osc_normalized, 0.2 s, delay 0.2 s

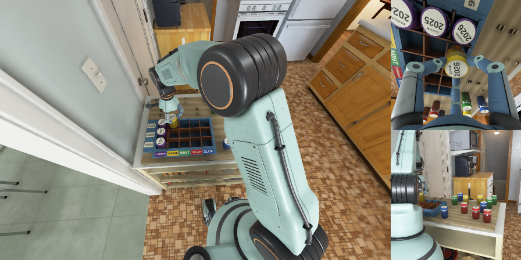R 470 297 137, 0 1 -100, 96 -26 0, 41, tips 0 -27 146, 25 16 146, -24 14 146. Base. Head -4 58. Camera 41 205 684, 53 -4 -85, -7 -100 0

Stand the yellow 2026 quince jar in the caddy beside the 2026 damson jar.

[0.000, 0.001, -0.098, 0.000, 0.000, 0.000, 0.63, 0.000, 0.000, 0.000, 0.000, 0.000, 0.000, 0.000, 0.000, 0.000, 0.000, 0.000, 0.000, 0.000, 0.000]
